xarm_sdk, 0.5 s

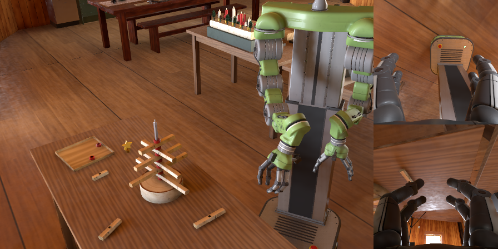R 619 -9 216, 32 -26 -91, 62 78 0, 39, tips 18 -28 147, 18 28 147, -18 28 146, -18 -27 146. L 252 173 90, 0 0 -100, 0 -100 0, 126, tips 18 74 147, 18 -74 147, -18 -74 147, -18 74 147. Base. Camera 1758 305 1131, -76 -43 -48, -47 88 -6
right.set_servo_cartesian([618.8, -9.2, 216.0, -180.0, 24.4, 141.5])
right.set_gripper_position(265)
right.move_thumb(18.3, -27.7, 146.9)
right.move_index(18.4, 27.6, 146.7)
right.move_middle(-18.4, 27.6, 146.4)
right.move_ring(-18.4, -27.0, 146.3)
left.set_servo_cartesian([251.9, 173.1, 90.0, 179.9, 0.1, 0.0])
left.set_gripper_position(850)
left.move_thumb(18.4, 74.0, 146.6)
left.move_index(18.4, -74.1, 146.5)
left.move_middle(-18.4, -74.1, 146.5)
left.move_ring(-18.4, 74.1, 146.5)
base.move(0.0, 0.0, 0.0)

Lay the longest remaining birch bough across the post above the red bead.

right.set_servo_cartesian([616.9, -112.0, 138.2, -179.9, 12.2, 147.2])
right.set_gripper_position(266)
right.move_thumb(18.2, -28.0, 146.9)
right.move_index(18.4, 27.5, 146.8)
right.move_middle(-18.4, 26.8, 146.3)
right.move_ring(-18.4, -27.1, 146.3)
left.set_servo_cartesian([251.9, 173.0, 90.0, 180.0, 0.1, 0.0])
base.move(0.0, -0.1, 0.0)
